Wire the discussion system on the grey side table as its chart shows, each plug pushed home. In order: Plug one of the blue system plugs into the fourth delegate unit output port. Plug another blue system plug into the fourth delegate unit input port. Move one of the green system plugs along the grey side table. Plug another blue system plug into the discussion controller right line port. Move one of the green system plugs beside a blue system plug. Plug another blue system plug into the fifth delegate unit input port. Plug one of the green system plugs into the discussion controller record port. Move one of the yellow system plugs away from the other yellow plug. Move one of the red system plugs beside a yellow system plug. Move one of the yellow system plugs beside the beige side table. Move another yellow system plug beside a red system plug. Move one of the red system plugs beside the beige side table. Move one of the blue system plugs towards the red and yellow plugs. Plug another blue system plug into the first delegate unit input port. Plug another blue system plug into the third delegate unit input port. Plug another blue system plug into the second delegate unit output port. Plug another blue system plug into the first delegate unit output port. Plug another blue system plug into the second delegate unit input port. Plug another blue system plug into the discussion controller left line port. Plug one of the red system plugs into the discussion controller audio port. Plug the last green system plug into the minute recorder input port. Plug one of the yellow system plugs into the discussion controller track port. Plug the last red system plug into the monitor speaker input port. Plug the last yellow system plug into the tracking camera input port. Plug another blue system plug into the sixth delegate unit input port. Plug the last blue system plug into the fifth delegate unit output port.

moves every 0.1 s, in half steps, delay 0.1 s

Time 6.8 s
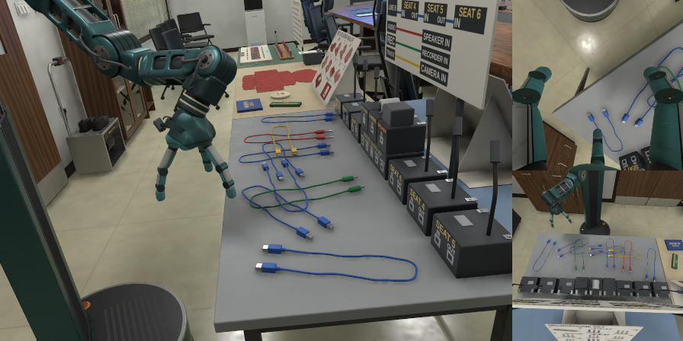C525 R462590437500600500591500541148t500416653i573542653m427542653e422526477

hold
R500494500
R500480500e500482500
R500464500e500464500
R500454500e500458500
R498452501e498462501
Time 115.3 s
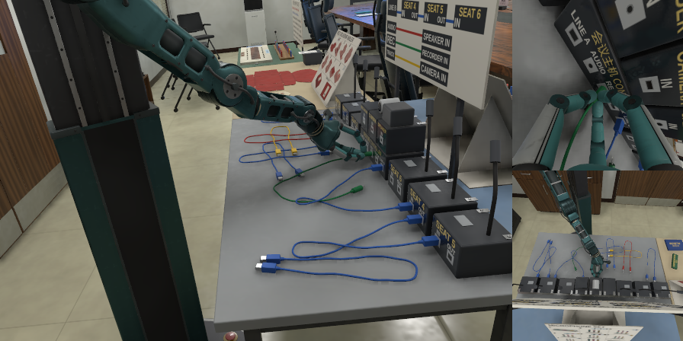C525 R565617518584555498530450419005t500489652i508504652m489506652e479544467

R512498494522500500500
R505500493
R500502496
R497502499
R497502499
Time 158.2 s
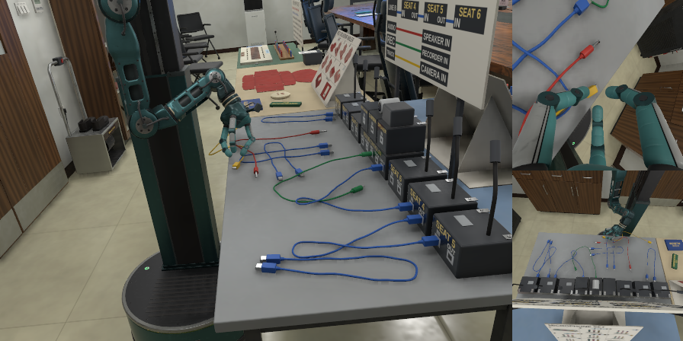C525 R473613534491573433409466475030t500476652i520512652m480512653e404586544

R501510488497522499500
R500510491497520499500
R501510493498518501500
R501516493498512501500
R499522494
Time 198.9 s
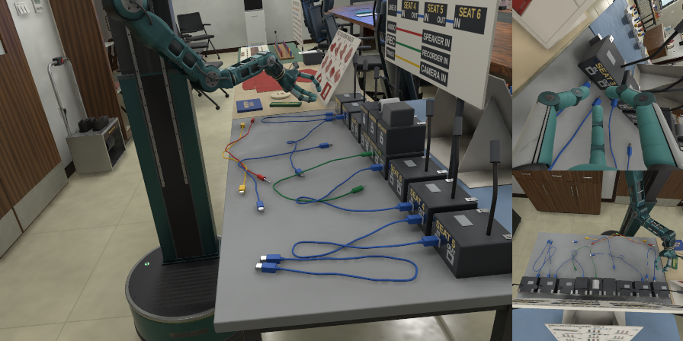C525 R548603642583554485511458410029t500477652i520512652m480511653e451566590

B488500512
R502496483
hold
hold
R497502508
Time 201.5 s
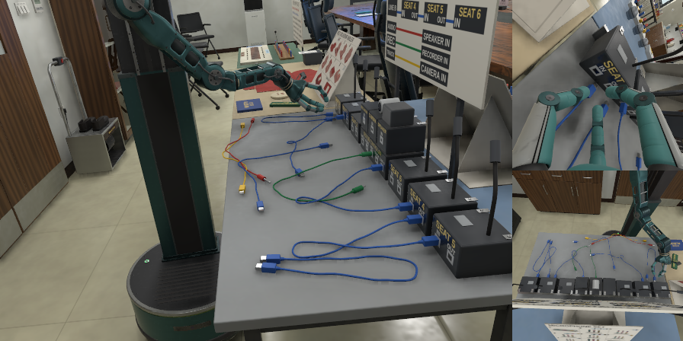C525 R557614635582555482509458410029t500477652i520512652m480511653e455565594

R519524497
R512520496
R505516497
R502512499t500503500i498499500m503498500
R500508500t500508500i493496500m505497500
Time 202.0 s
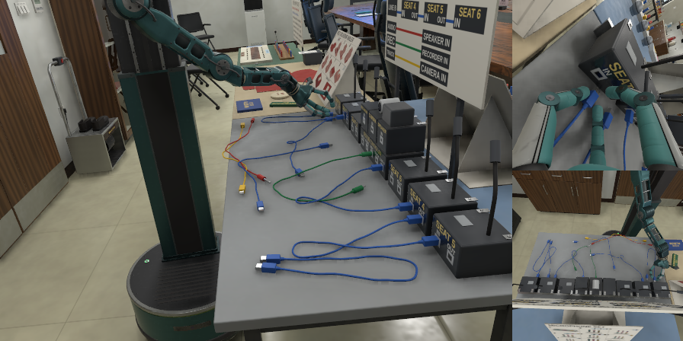C525 R561620634582555482509458410029t500477652i520512652m480511653e462559596

R500506500t500505500i491495500
Rt500505500i496498500m505497500
Rt500501500i498499500m501499500
R498502501t500511495i488493493m514492492
Rt500519489i478487484m524486483
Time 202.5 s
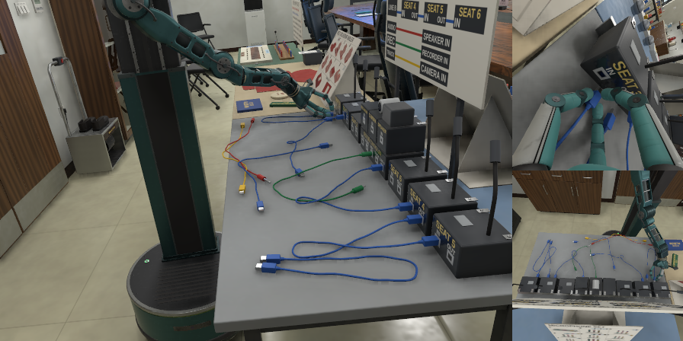C525 R562621633582555482509458410017t500483653i513508652m485509653e463557597

Rt500513493i487492491m517490490
Ri498499499m515492492
R500500500t500515492i495497497m519489488
Rt500518490i491495494m523487484
R500498500t500519489i490494493m524485483
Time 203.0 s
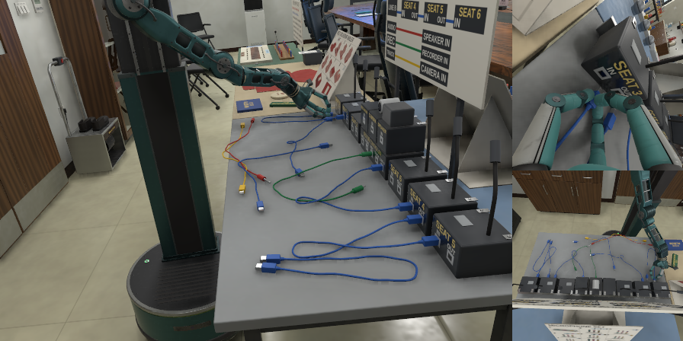C525 R561621634582555482509458410006t500485652i502501646m486508652e463557597

R498484501500498500500
R496470505499496498500
R489466508500490496500m524485483
R481472512501482493500
R483486511500478491500t500520488i489493491m525484481
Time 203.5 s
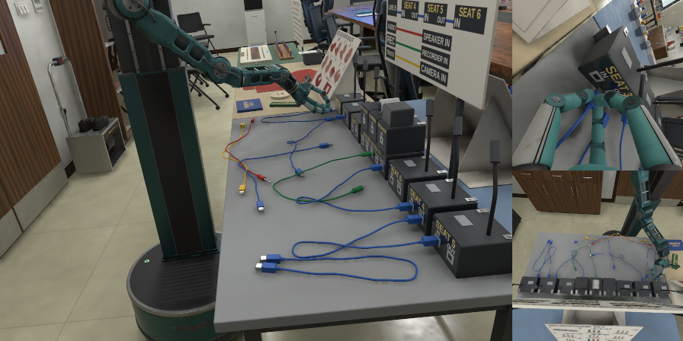C525 R560616635583554486512457410005t500485651i502501646m486508652e459562595

R492498511500476491500t500523486i486492489m528482478
R498506510501480493500t500522487i487492490m527483479
R503510505499486494500t500519489i491495493m524485483
R503508501500492496500m523485483
Rm523484483
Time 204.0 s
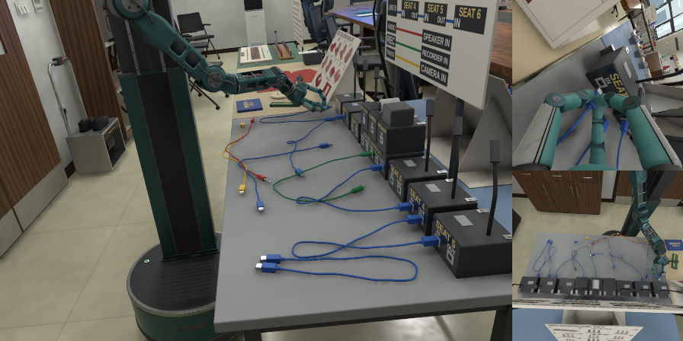C525 R558615638588548502525456414005t500485651i502501645m486508652e455567591

R498500501m523484483
Ri491495494m523484483
R501500502m523484483
R511500503m523484483
R516500505499502503500m523484483
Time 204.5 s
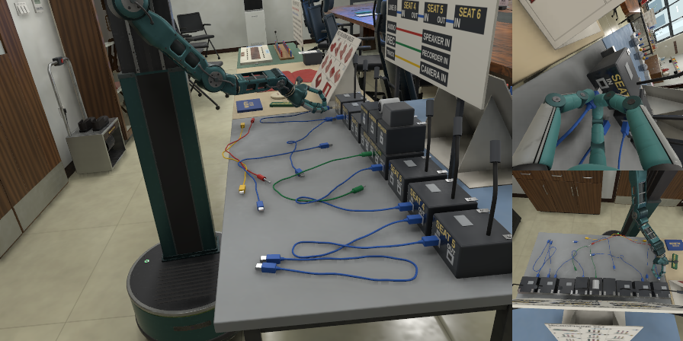C525 R559616638588547503526456414005t500485651i502501646m486508652e455567590

R515502503m523484483
R510500502m523484483
R509500500m523483483
R509498500m523483483
R506500499m523483483
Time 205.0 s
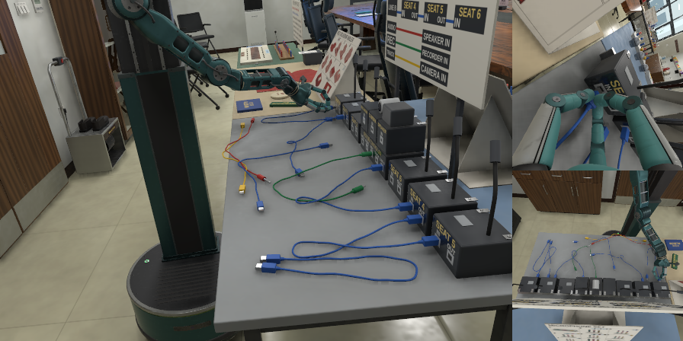C525 R562616639588548502526456414005t500485651i502501646m486508652e460562592

R506500499t499519489m523483483
R509498500t499519489m523483483
R512498501t499519489m523483483
R514500502t499522487i489493491m526481479
R518500500t499524485i486492489m529479476
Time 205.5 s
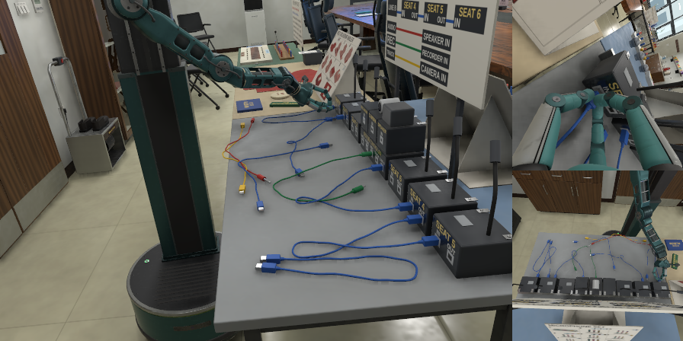C525 R564616639588548502526456414005t500485651i502501645m486508652e462560593

R518500500t499527483i483490486m531478473
R519498501t499527483i484490487m531478473
R522498500499500503500t499527483m531478473
R522498500500500504500t500526483i482489484m532481474
R516500501501500497500
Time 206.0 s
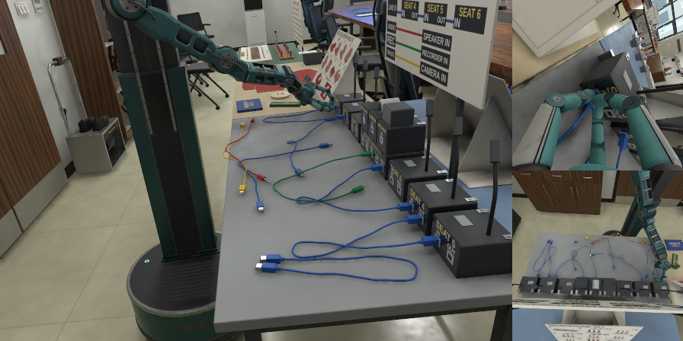C525 R566616639587550502527456414004t500486651i501501644m487508651e468553595

R513502500502500486500
R513502500500500491500
R514500502499500503500
R507498501500500504500
R500498500
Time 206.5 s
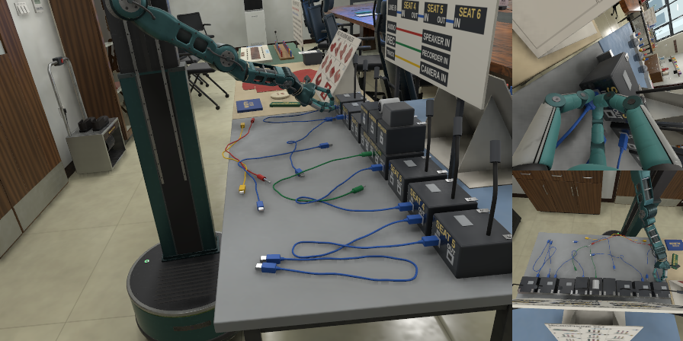C525 R566616639588548502526456414004t500486651i501501644m487508651e468552596

R500500500
hold
hold
R500500500t500520489i485492488m526485482
Rt500507496i495497496m510494495
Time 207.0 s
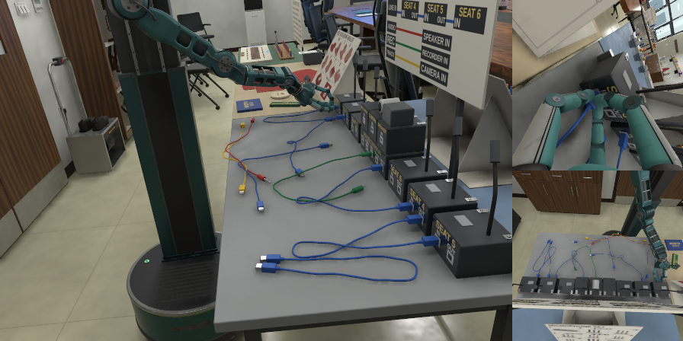C525 R566616639588548502526456414004t500486651i501501645m487508651e465556594

Rt500499500i501500500m499500500
Rt500499500i501501500
Rt500499500i502501501m499501500
Rt500499500i502501501
Rt500499499i502501500
Rm500500499
hold
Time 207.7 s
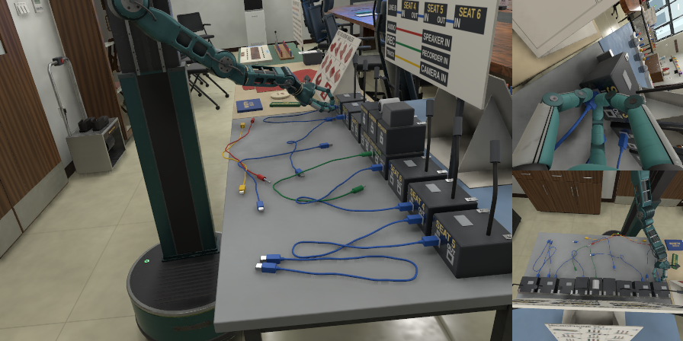C525 R566616639588547502526456414011t500482651i504502645m484509652e465557594

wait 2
R489488501t500497501i504502501m498501500
R479474499t500496501i510506504m496502500
R469462496i512507506m496502501
R460456489501504502500t500497501i511506505m498501501
R452474469500514504500i507504504
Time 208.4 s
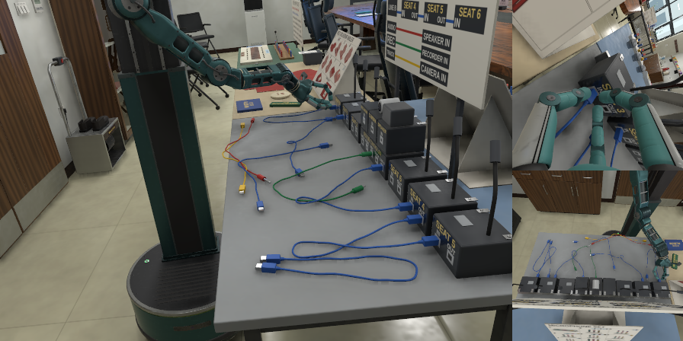C525 R562611639588548502526456414022t500479652i512507649m480511652e458564592

R447494451501520506500
R453512445501522506500i502501501
R461520446499522507500i502501500
R471522457499518507500
R478518466500514504500
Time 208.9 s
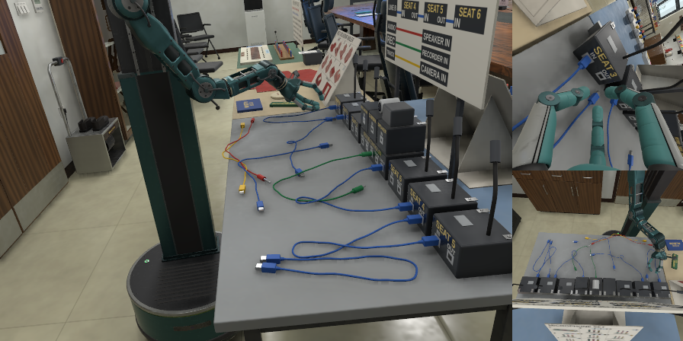C525 R549610626584553488514458410029t500477652i519511652m480512652e445574585

R490510480
R497504495500504500500
hold
hold
R514500497
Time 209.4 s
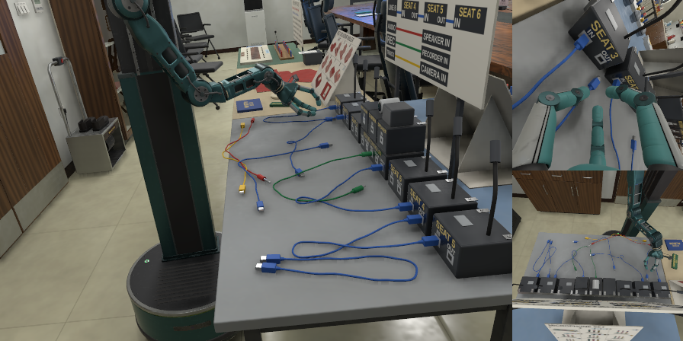C525 R546613621582555482508458409030t500477652i520512652m480512652e443576584

R529502494
R539506493
R539512493
R535516493
R527520495
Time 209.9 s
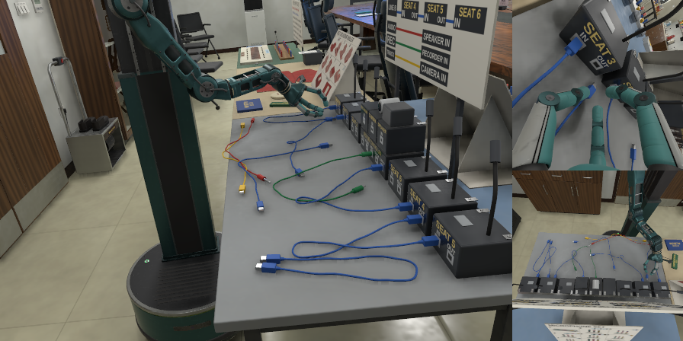C525 R554614620582555482508458410030t500477652i520512652m480512652e449573585

R518522495
R510520497
R506516499
R502512499t500503500i498499500m502499500
R500508500t500508500i493496500m507496500
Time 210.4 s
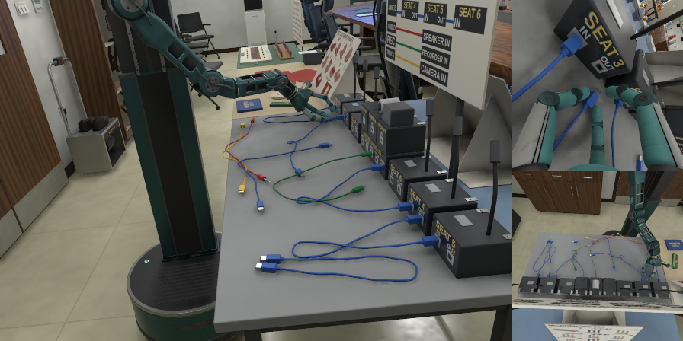C525 R559619619582555482508458410030t500477652i520512652m480512652e454569586

R498506501t500503500i497499500m502499500
R500504500t500508496i490494495m511494495
Rt500518491i478487487m523487486
Rt500524486i471484479m530483478
Rt500523487i479488485m528484480
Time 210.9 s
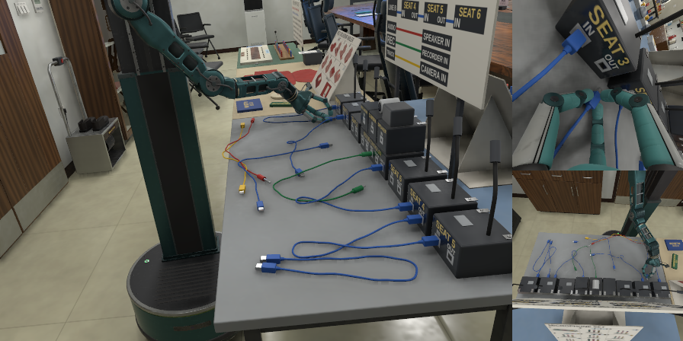C525 R559621619582555482508458410010t500484651i508504647m486508651e454569586

Ri486492489m528484479
Rt500518490i492496495m523487485
hold
hold
R497484499499498498500
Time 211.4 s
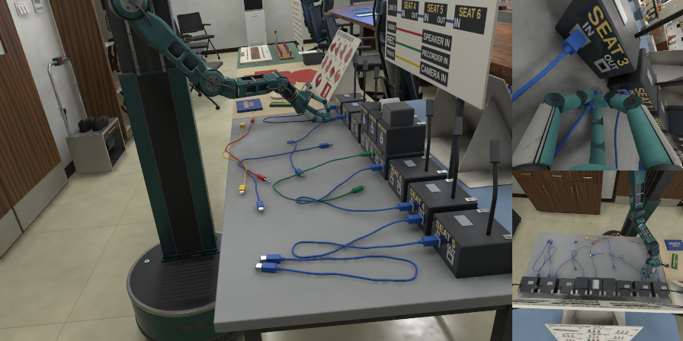C525 R559621619582555482508458410005t500485651i501501644m486508651e454569586

R494464497
R487450484501496497500
R483446468500492496500
R487452441500490496500t500519489i491495493m524485483
R496464419500488496500t500522488i488493491m527483480
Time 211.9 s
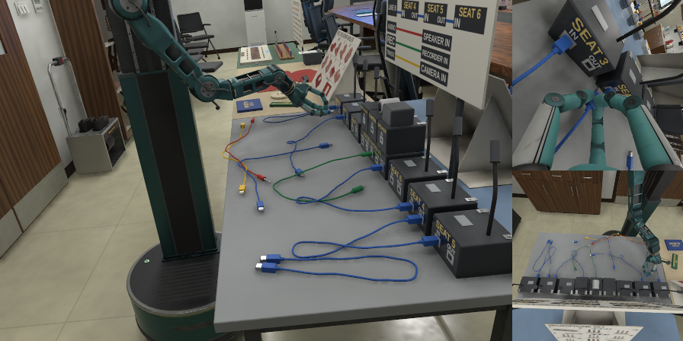C525 R556611616584553486511458410005t500485651i501501644m486508651e449573582

R500484405500488496500t500524485i485491488m530481476
R503502402500490496500t500526484i484491486m531481474
R507512401498490496500t500523486i486492489m529482478
R512512401498492496500t500518490i493495495m522485485
R513520403498492496500m522485485
